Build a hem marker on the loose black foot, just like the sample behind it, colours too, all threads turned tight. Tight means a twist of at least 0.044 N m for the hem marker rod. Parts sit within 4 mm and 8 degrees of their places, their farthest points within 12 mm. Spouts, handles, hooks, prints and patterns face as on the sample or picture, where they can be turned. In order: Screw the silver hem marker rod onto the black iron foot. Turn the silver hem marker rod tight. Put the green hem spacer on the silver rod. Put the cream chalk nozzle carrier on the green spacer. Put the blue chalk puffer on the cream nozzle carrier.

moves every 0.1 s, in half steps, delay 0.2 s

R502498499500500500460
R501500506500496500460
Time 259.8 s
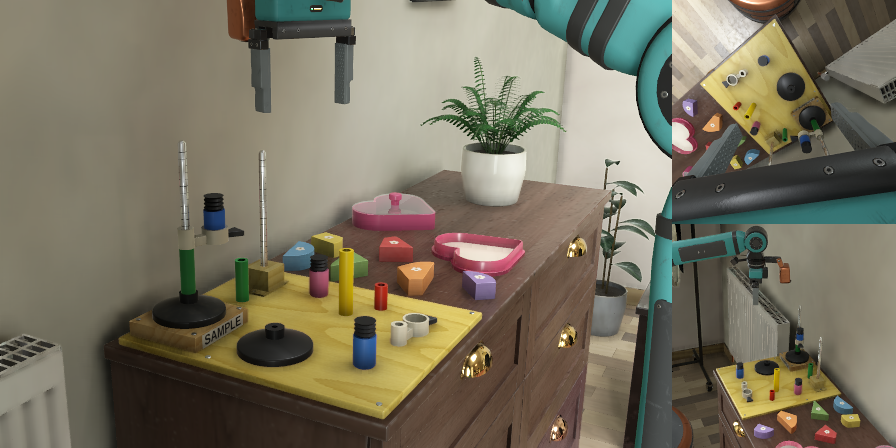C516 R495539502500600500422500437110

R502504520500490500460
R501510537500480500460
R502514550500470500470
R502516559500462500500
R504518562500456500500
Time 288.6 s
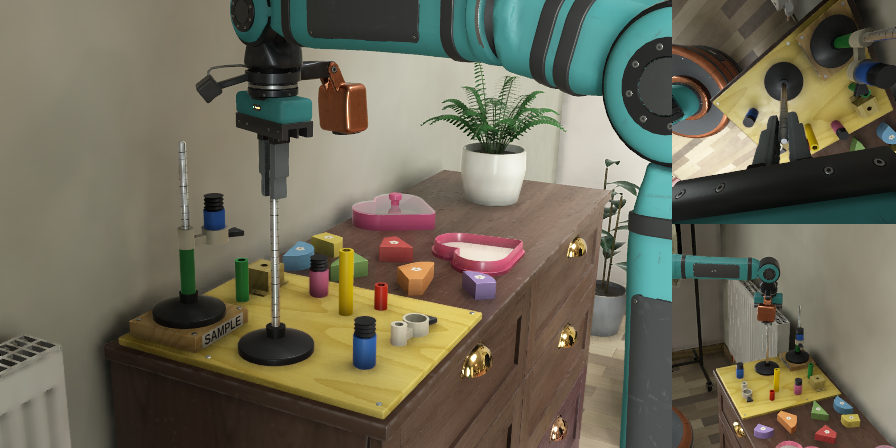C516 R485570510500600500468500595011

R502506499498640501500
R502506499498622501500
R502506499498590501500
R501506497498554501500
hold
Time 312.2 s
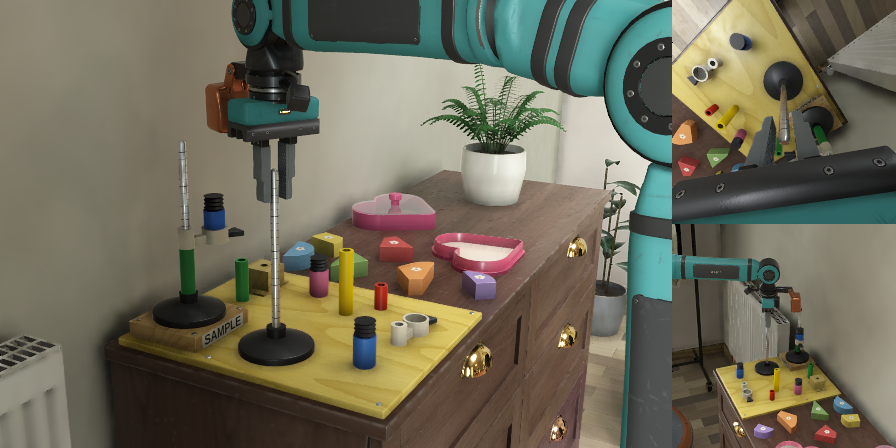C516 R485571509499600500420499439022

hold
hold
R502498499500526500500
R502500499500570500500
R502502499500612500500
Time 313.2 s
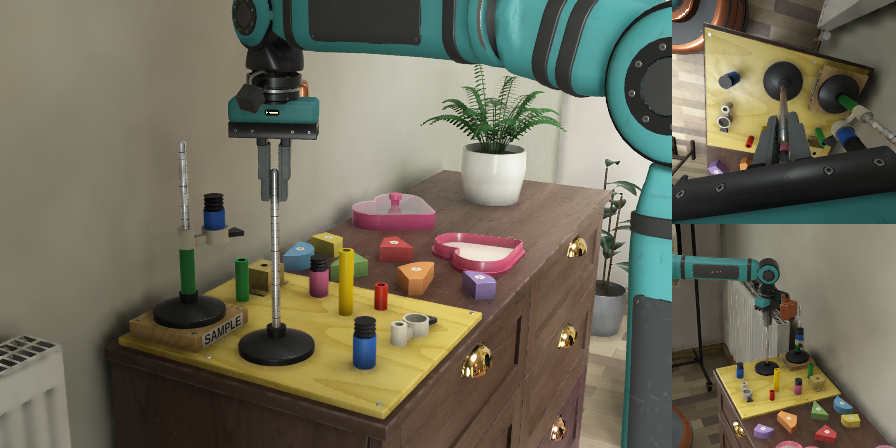C516 R485571510499600500403499525011

R499504498498650501500
R501504497498648501500
R502504499498648501500
R502504499498648501500
R502504499498648501500
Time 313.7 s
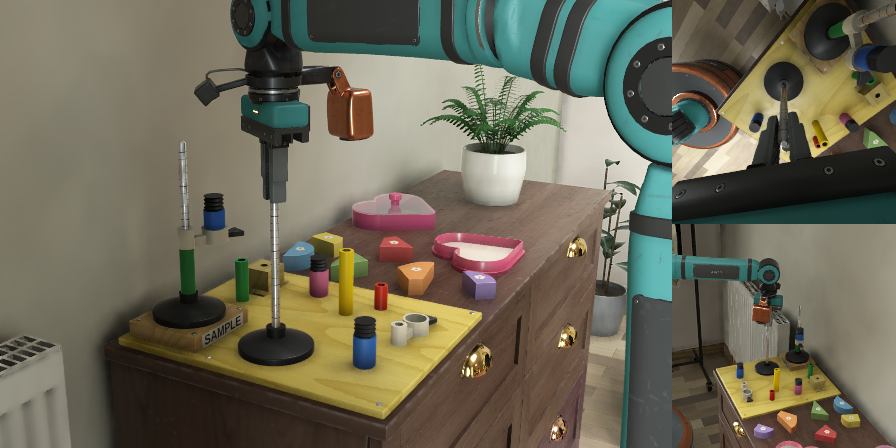C516 R485571509500600500473500596011

R501504497498648501500
R499504498498622501500
R499502498498578501500
R502502499500538500500
R502502499
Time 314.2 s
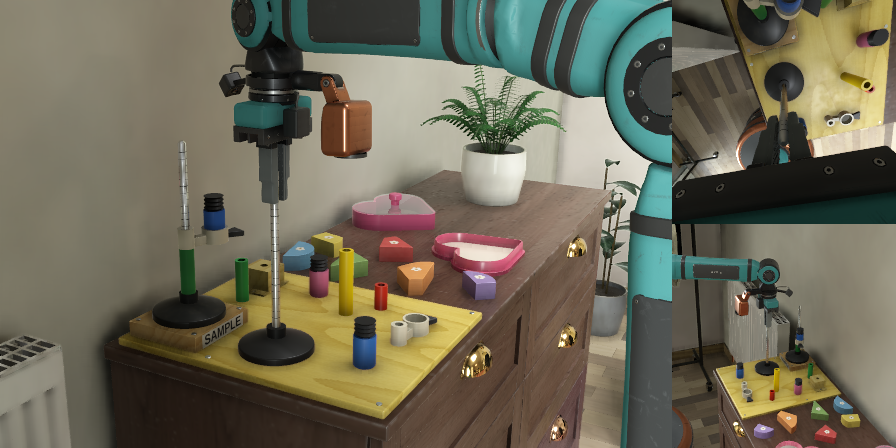C516 R485571510499600500560500580011

hold
hold
hold
R501502497500498500527
hold
hold
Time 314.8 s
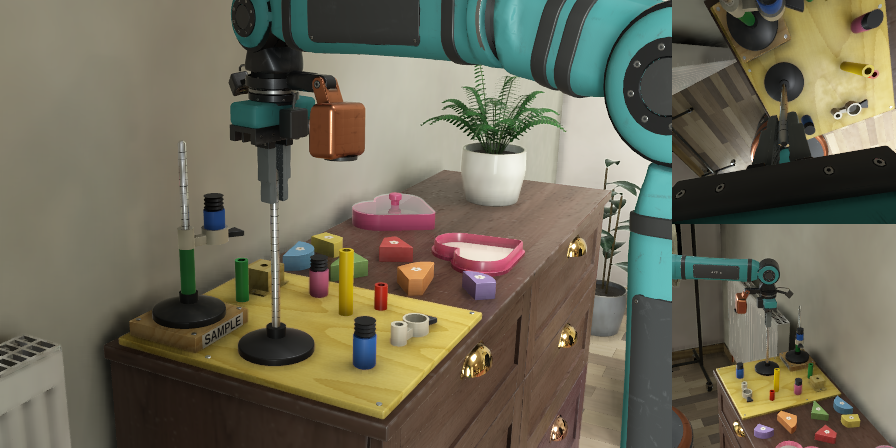C516 R485571510499600500565500576012

hold
R502498499500492500500
R502496499500454500500
R502494499500410500500
R502492499500374500500
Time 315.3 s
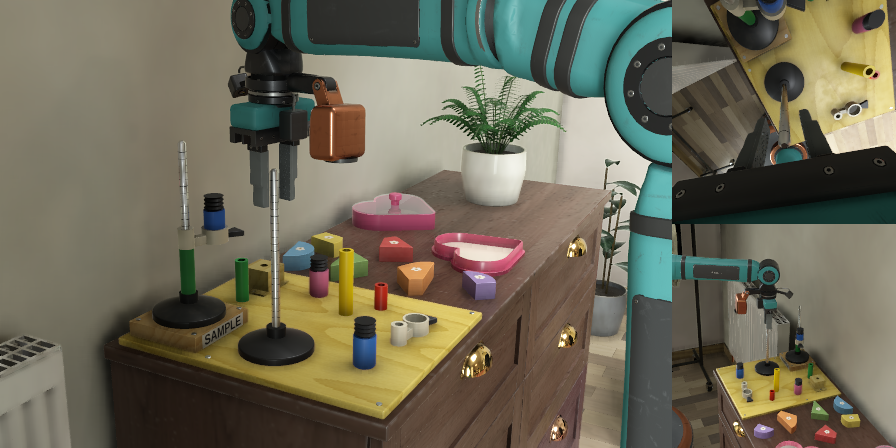C516 R485572509500600500562500578038

R502492499500358500500
R502494499501354502500
R501494497501352502500
R501492497503352501500
R502492499503352501500
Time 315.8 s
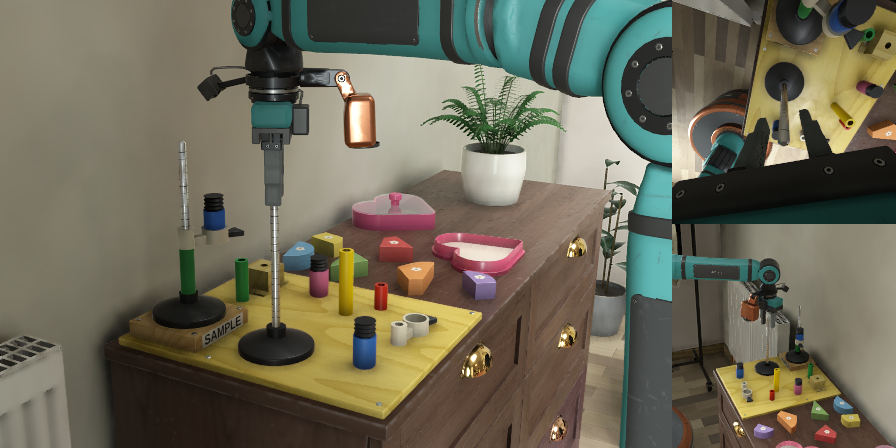C516 R485571510499600499479500598038

R502492499503352501500
R502492499503352501500
R502492499503352501500
R501492497503352501500
R501492497502352499500
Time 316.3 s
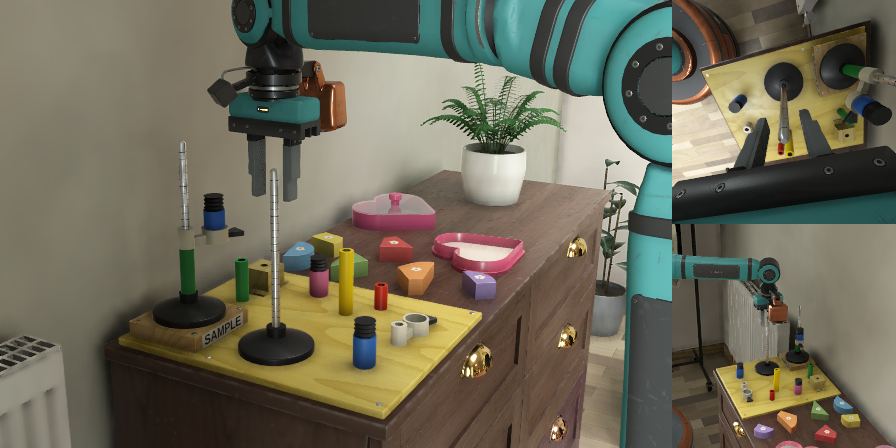C516 R485570510499600500405499531038

R501492497500354500500
R502492499500354500500
R502490499501360502500
R502476499501398502500
R500458500501442502500
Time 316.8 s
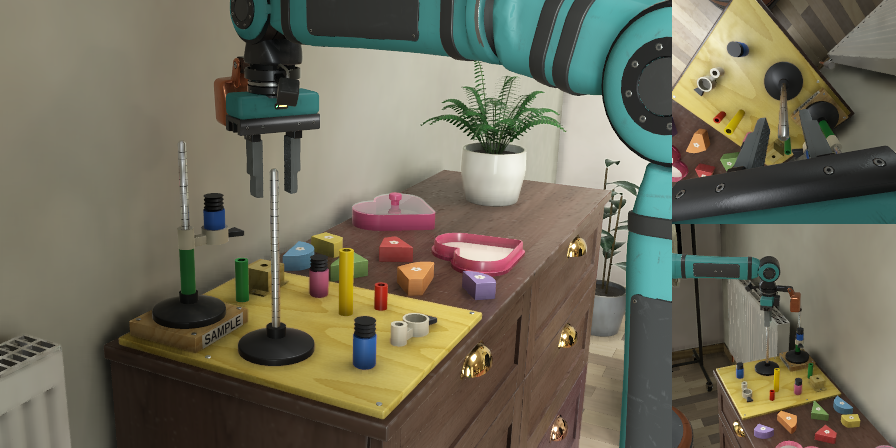C516 R485569510500600500425500434038

R492438514505474509500
R479428531509486516500
R465446555514486527500
R452476572516482535500
R449506583516480539500
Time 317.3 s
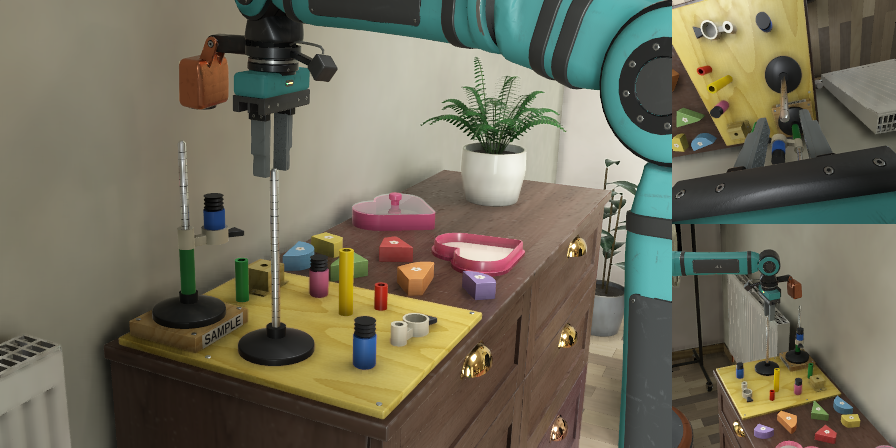C516 R483559512494600503455500411038

R454520583517478541500
R464526581517480541500
R475526580515480542500
R487526580514480543500
R496526579512480544500
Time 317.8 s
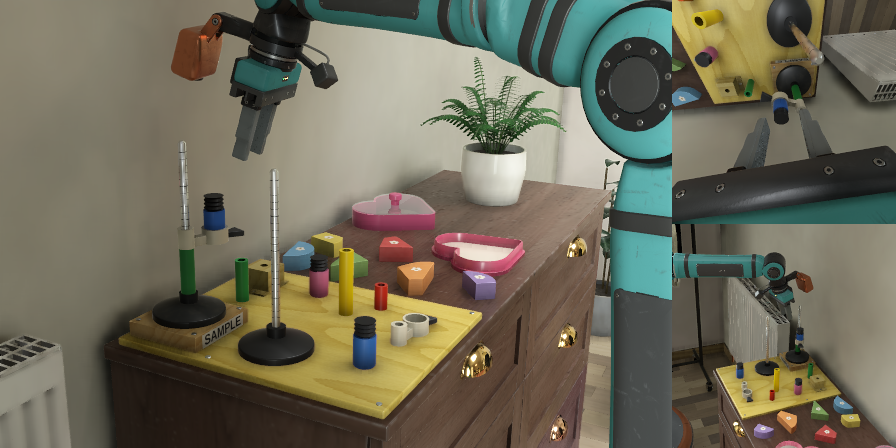C516 R473561530464593511470499405038

R504526577512480544500
R508528572510480545500
R509538567509480543500
R509550559508478544500
R505564548508478544500
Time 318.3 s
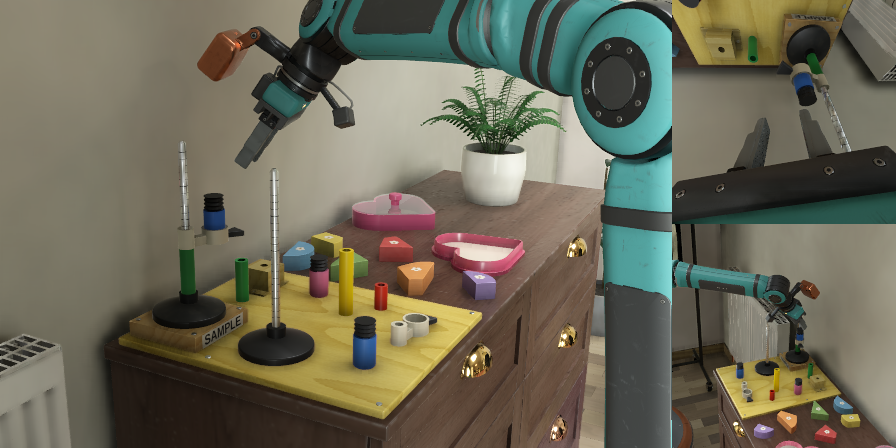C516 R473566544439578510483499401038

R502572538506478545500
R498584529503480545500
R495594519500480544500
R494600513500480539500
R492600507500482535500
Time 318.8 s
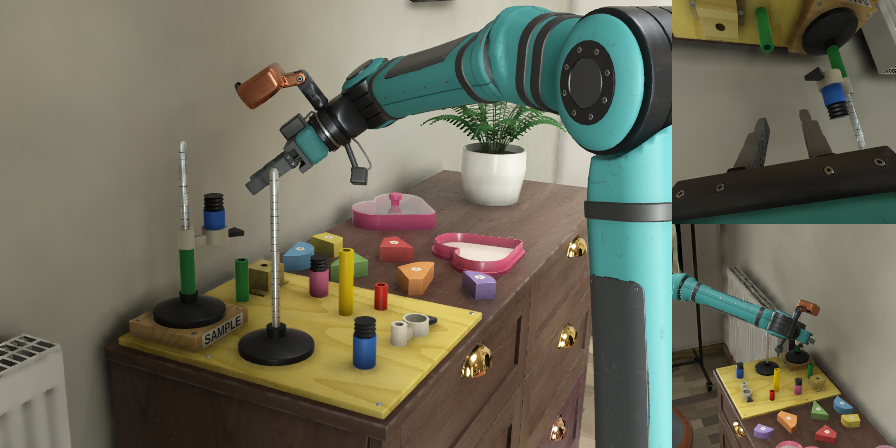C516 R473581554417555501499500400038

R494586501499488526500
R495566499498492517500
R495538496
R498518497
hold
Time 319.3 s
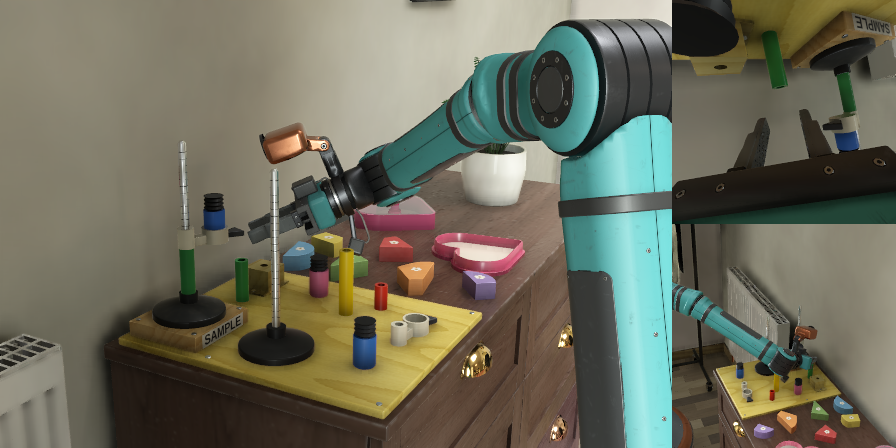C516 R472599555408537492508500400038

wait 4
R498496497
hold
hold
R491510496
R484524493
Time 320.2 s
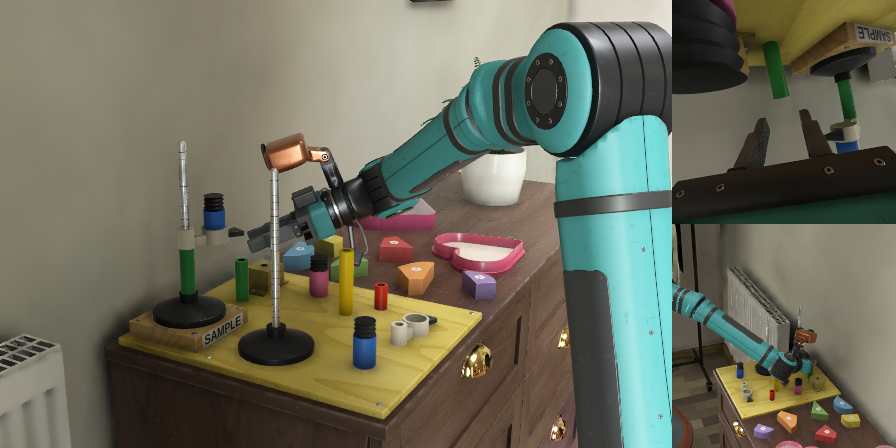C516 R472600555407537492509500400038

R477540493502500499500
R474546492
R480544493
R485536495
R494522497
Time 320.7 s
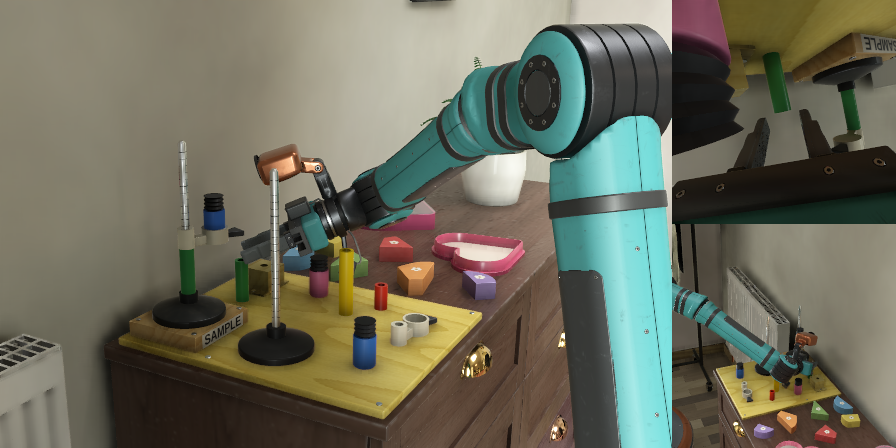C516 R468607554408537492509500400038

hold
hold
hold
R499498498500500500477
hold
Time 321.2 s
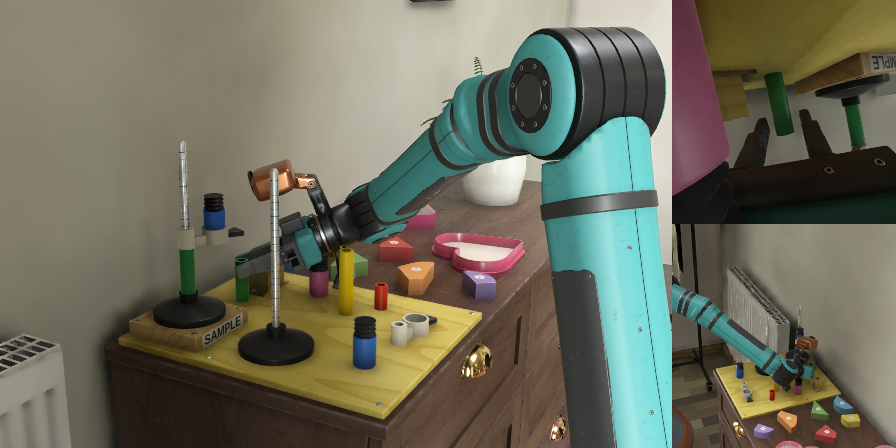C516 R467611554408537492509500400038

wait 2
R501494497
R501478497
R504458500502502499500
R522432506502506499500
R545412513500510500500
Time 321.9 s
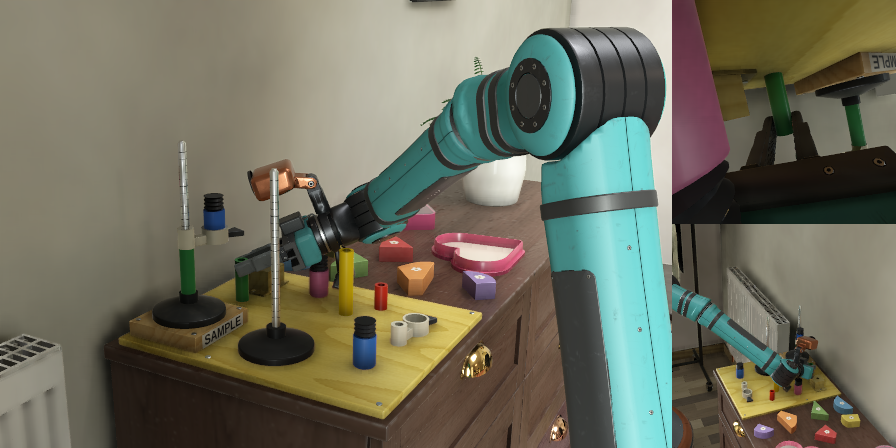C516 R467609554408537492509500400020

R571402518500516500500
R585398515500520500500
R588394495500524500500
R579390469501526502500
R569388443501528502500
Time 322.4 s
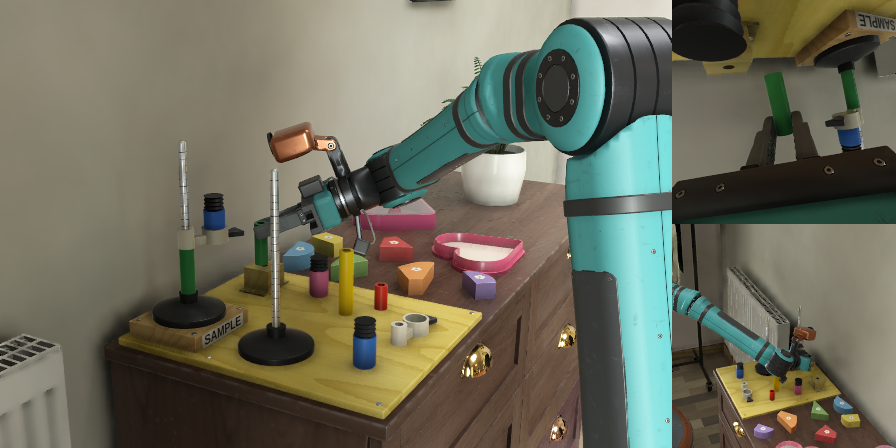C516 R478592557407537500500500400020

R558388424502528499500
R549392413502530499500
R543392407502530499500
R539396405500532500500
R535396403500530500500
